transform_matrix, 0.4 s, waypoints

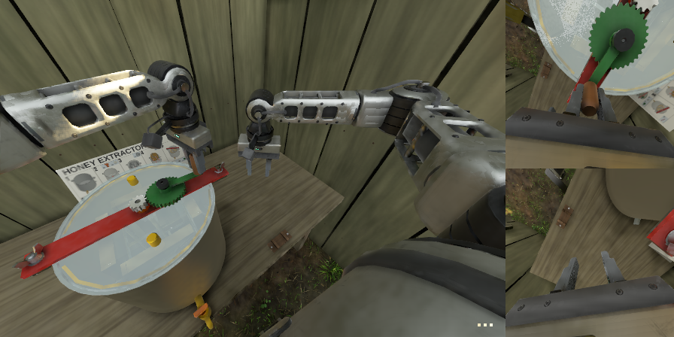R 433 -230 297, 0 0 -100, 55 83 0, 43. L 472 -62 362, 0 1 -100, 90 43 0, 24. Base. Head -28 44. Camera 111 -39 669, 64 -34 -69, -47 -88 0
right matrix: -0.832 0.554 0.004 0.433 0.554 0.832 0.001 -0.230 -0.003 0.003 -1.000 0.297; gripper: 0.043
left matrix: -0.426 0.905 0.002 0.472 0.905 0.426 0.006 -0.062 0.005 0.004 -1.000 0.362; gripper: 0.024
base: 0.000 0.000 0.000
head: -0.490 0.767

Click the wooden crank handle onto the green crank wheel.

right matrix: -0.832 0.554 -0.001 0.434 0.554 0.832 0.000 -0.230 0.001 -0.001 -1.000 0.297
left matrix: -0.423 0.906 -0.008 0.472 0.906 0.423 0.002 -0.060 0.005 -0.006 -1.000 0.369; gripper: 0.000
